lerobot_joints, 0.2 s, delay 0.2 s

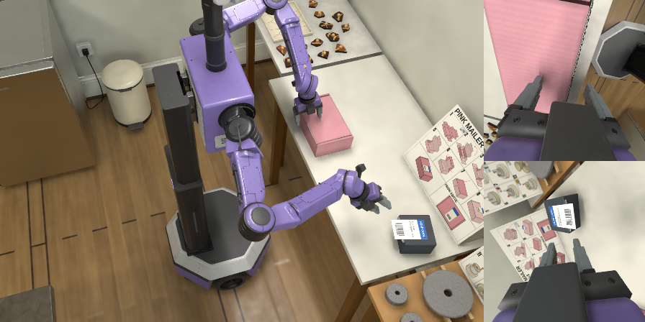R joints 111 107 56 123 -122 -57 157, 480 -493 186, 67 -22 -71, -68 21 -70, 35. L joints 104 15 56 108 -76 -67 22, 422 16 96, 14 0 -99, -99 0 -14, 83. Torso joints 833. Base. Camera -202 -1156 1626, 16 56 -82, 96 -29 -1
{"right_j1.pos": 110.7, "right_j2.pos": 106.7, "right_j3.pos": 55.8, "right_j4.pos": 123.4, "right_j5.pos": -122.0, "right_j6.pos": -57.1, "right_j7.pos": 157.4, "right_grip.pos": 37, "left_j1.pos": 104.2, "left_j2.pos": 14.6, "left_j3.pos": 55.8, "left_j4.pos": 108.1, "left_j5.pos": -76.3, "left_j6.pos": -67.4, "left_j7.pos": 21.5, "left_grip.pos": 88, "t1.pos": 833.1, "forward.pos": 0.0, "left.pos": 0.0, "turn_left.pos": 0.0}

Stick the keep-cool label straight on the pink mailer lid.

{"right_j1.pos": 128.6, "right_j2.pos": 117.7, "right_j3.pos": 27.7, "right_j4.pos": 116.8, "right_j5.pos": -166.2, "right_j6.pos": -36.0, "right_j7.pos": 167.7, "right_grip.pos": 37, "left_j1.pos": 109.3, "left_j2.pos": 18.0, "left_j3.pos": 57.1, "left_j4.pos": 109.6, "left_j5.pos": -67.0, "left_j6.pos": -70.7, "left_j7.pos": 23.2, "left_grip.pos": 77, "t1.pos": 831.7, "forward.pos": 0.0, "left.pos": 0.0, "turn_left.pos": 0.0}
